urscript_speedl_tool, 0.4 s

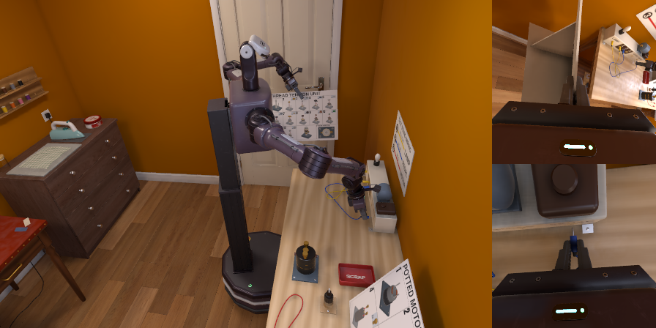R 421 1040 1038, 32 95 -8, -22 0 -98, 10. L 259 793 1840, 48 74 -47, -8 -50 -86, 3. Base. Camera 1095, -6 56 83, 99 11 0

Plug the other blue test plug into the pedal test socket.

speedl(in_tool([0.040, 0.000, 0.013, 0.00, 0.01, 0.00]), a=5) # right
rq_move(254) # right
speedl(in_tool([-0.001, 0.000, -0.001, 0.00, 0.00, 0.00]), a=5) # left
rq_move(255) # left
set_base([0.000, 0.000, 0.000])
